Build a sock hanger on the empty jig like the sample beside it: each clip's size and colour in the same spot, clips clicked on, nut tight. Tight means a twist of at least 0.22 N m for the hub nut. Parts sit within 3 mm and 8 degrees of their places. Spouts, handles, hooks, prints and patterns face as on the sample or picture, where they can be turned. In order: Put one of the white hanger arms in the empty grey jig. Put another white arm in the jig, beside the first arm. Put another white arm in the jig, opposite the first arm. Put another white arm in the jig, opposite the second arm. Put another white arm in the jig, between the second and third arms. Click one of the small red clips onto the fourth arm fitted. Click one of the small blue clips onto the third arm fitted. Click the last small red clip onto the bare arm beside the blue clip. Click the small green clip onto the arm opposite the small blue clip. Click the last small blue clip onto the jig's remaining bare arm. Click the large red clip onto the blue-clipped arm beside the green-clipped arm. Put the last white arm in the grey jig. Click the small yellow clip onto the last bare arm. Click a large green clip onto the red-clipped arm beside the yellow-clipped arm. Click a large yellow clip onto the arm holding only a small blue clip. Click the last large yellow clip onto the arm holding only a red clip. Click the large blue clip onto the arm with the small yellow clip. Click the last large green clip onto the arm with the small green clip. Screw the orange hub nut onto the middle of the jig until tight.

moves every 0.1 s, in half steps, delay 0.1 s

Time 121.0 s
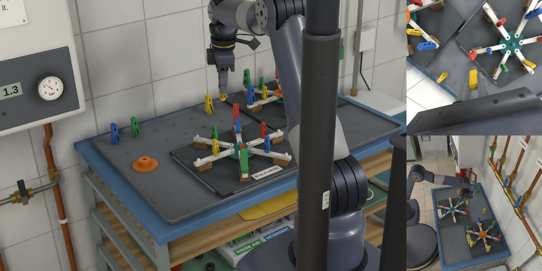C528 R512657603495600508502508400015e542574519

R584498396492536498500
R584498396495536498500
R584498396495534498500
R582510400494532497500
R577528405494528497500
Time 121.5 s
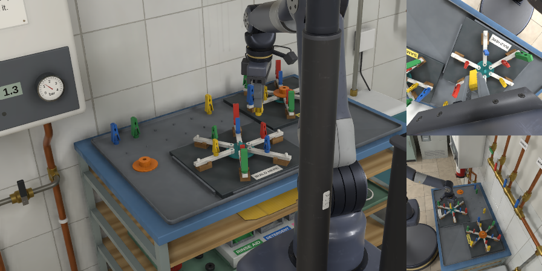C528 R534657575498600504469503405015e552565494

R559552429495524498500
R538568456495520498500
R520568478496514497500
R507554492499508498500
R502532499
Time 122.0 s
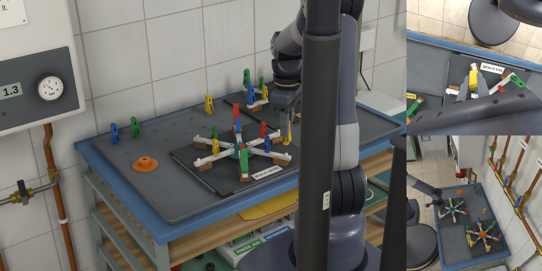C528 R546672561500600500452500412015e554564493

hold
R500500500
hold
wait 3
R499500503
hold
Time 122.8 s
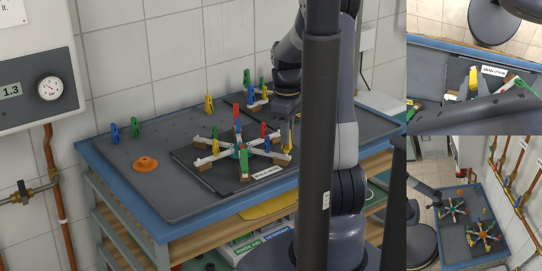C528 R546675561500600501451501413015e554565494

hold
hold
R502502499
R502504499
R502506499
R500508500
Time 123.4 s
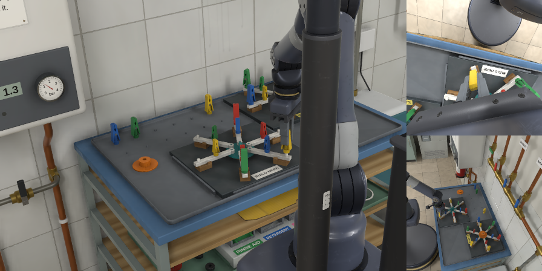C528 R546675561500600500451500413015e554565495

R500510500
R500512500
R500510500
R500510500
R500512500
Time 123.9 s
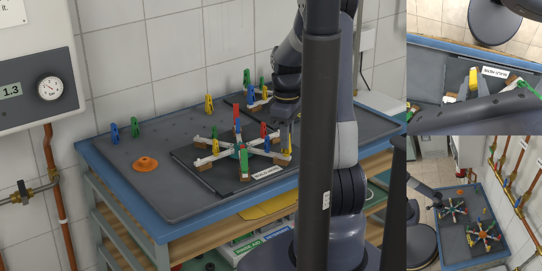C528 R546678561500600501451500413015e553565496

R500516500
R501522497
R501524497
R500524500
R500520500
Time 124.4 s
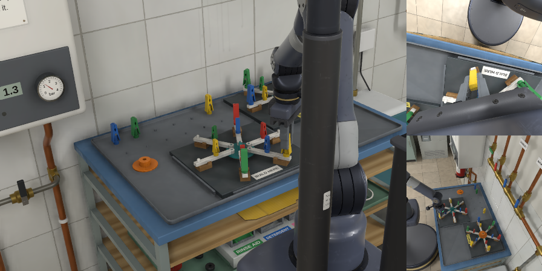C528 R546678561500600501451501413015e553565497

R500516500
R500510500
R502506499
R502502499
hold
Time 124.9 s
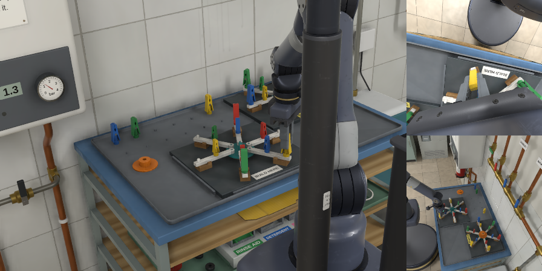C528 R546678561500600501451501413015e553565496

hold
R499502498500500500512
hold
hold
hold
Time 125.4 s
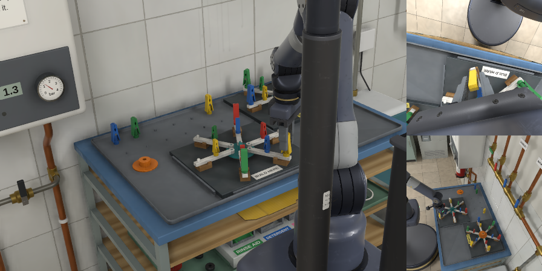C528 R545678561500600501451500413027e553565496

R502492499
R502476499
R498456505500498500500
R492436518500494500500
R478436539501488502500
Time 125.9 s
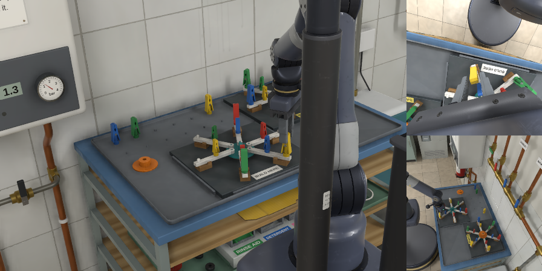C528 R545669563500600501453501412027e554564492

R460460572504478503500
R445484599505470502508
R437494610505466502500
R438496612506462503516
R440496611508460502500
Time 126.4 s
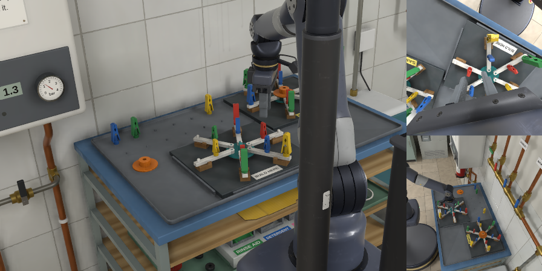C528 R531663588497600504479504402044e548569510

R439496609510458501503
R439496609510458501500
R441496608510458501500
R439496609510458501500
R440496606510460501500
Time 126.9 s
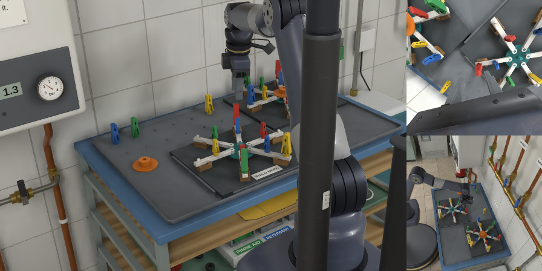C528 R514662618494599510518511402047e540584532

R439500609512462500500
R444510602511466499500
R453528588509472500500
R463542569507478501500
R476550543507484501500
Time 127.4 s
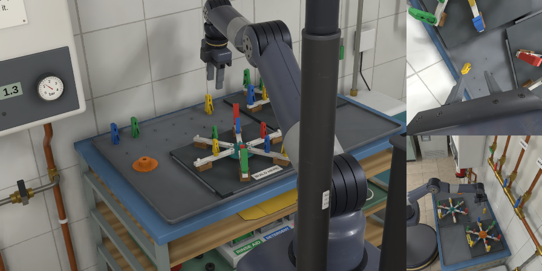C528 R500668643491598515546517413047e531611553

R488542520504490500500
R497518506
R501504502
hold
hold
hold
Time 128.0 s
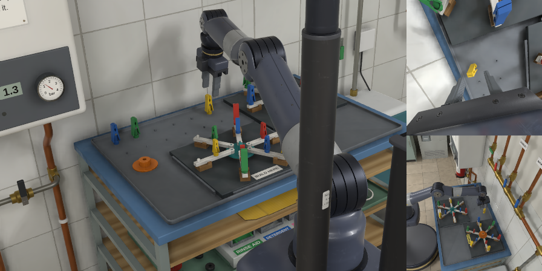C528 R498674646490598516550519415047e530616556

hold
R503498496
hold
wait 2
R498518501500498500500
R496540505
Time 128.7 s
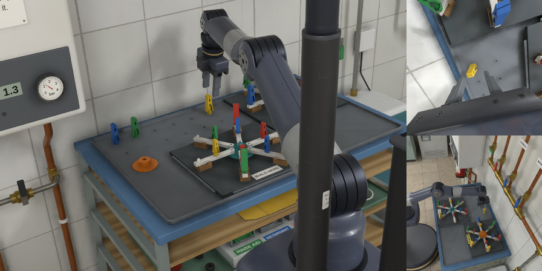C528 R498674646490598516550519416047e530616556

R495550507
R495546507
R498536505
R499522503501500502460
R500510500500500500460
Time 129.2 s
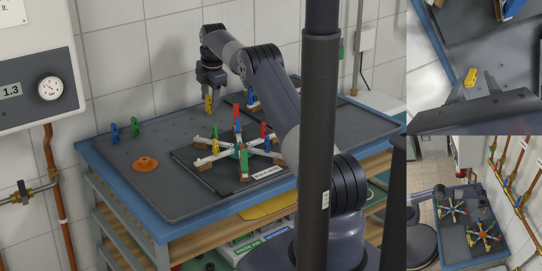C528 R497686648490598516551519416047e529622558

R500502500500500500460
R500500500500500500463
hold
hold
hold
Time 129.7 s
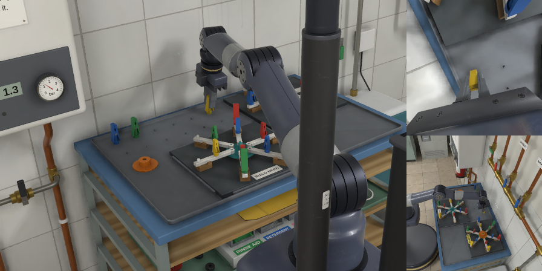C528 R497687648490598516551519416016e529623558

hold
hold
R503482494
R509464488
R526456469499500498500
R546460447496500497500
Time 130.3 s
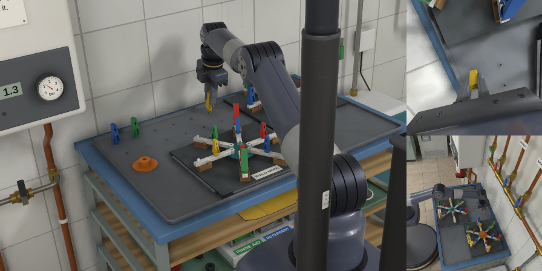C528 R499681645491598516551518416015e530615555

R565466427494500497500
R576476414493500495500
R582482409491500496500
R581484407490500494500
R582486409490500494500
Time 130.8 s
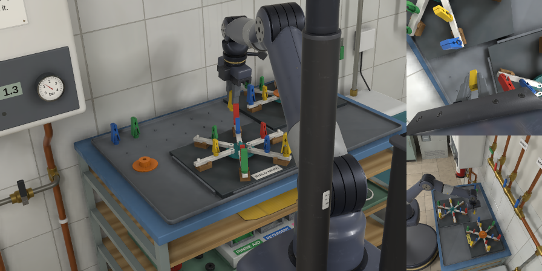C528 R519675623494599510551511415015e541589539

R582486409490500494500
R582484409490500494500
R578484413490500494500
R566490425491498496500
R556498437494498497500
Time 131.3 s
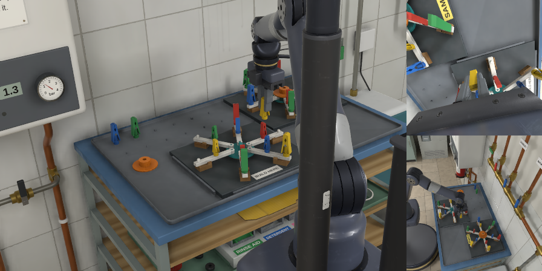C528 R539671600498600502552503415015e550576523

R540512457496500497500
R521522479
R509518491
R503506496
hold
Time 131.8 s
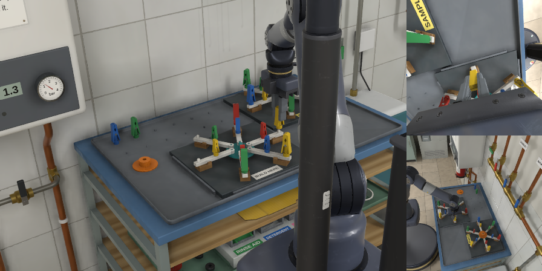C528 R545675594499600500552501415015e552574520

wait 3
R500500500
hold
R500500500
hold
hold
R499502498
R499506498498500501500
R499508498
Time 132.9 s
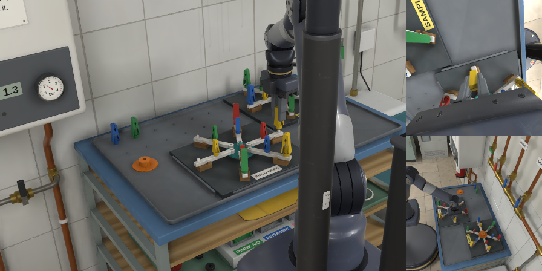C528 R545675594499600500552500415015e552574521

R502508499498500501500
R501510497
R501510497
R501510497
R502510499
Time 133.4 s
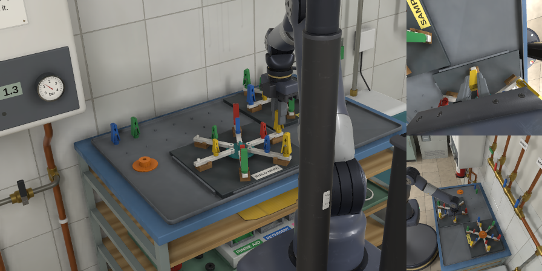C528 R545678594499600499552500415015e552575522

R500514500
R500518500
R502522499
R499526498
hold
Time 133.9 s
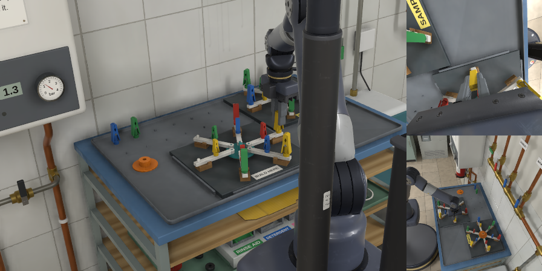C528 R545678594499600499552500415015e552575523

R500520500
R502516499
R502510499
R501506497
R499502498
